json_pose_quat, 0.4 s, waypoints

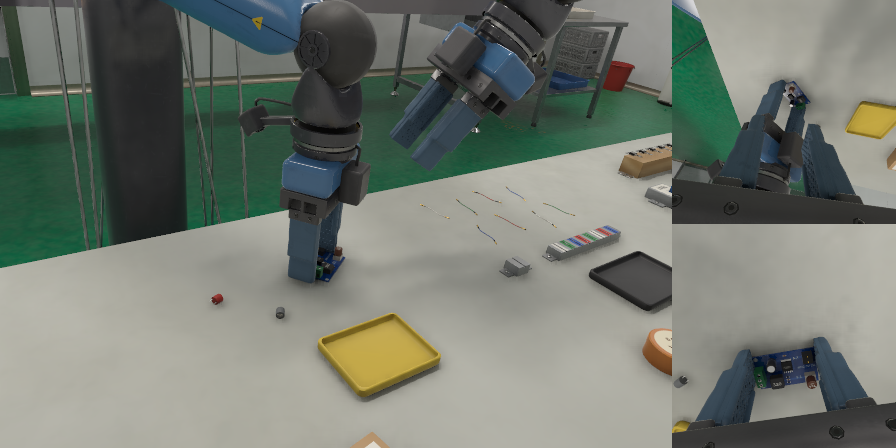R 525 3 12, 0 0 -100, -59 80 0, 54. L 547 104 137, -20 -51 -84, 98 -15 -14, 36. Camera 937 -281 328, -70 53 -48, 55 83 11
{"right": {"position": [0.525, 0.003, 0.012], "rotation": [0.000, -0.313, 0.950, 0.000], "gripper": 0.054}, "left": {"position": [0.547, 0.104, 0.137], "rotation": [0.130, 0.716, 0.638, -0.253], "gripper": 0.036}}

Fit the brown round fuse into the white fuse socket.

{"right": {"position": [0.525, 0.004, 0.012], "rotation": [0.001, -0.318, 0.948, 0.003], "gripper": 0.075}, "left": {"position": [0.547, 0.103, 0.137]}}
